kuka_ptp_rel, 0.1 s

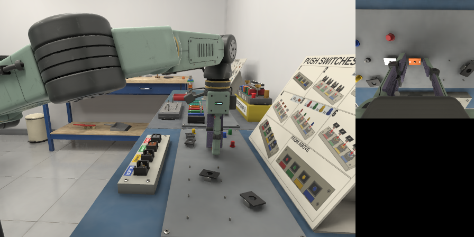R joints 49 105 -86 94 -75 93 -119, 754 -5 25, 0 0 -100, -26 -96 0, 41. Torso joints 591. Base. Camera 541 -551 246, 19 95 -25, 98 -20 0

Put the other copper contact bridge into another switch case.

PTP_REL {A1 -0.04, A2 0.03, A3 -0.03, A4 -0.02, A5 0.02, A6 0.00, A7 0.27}
GRIP(17.1)
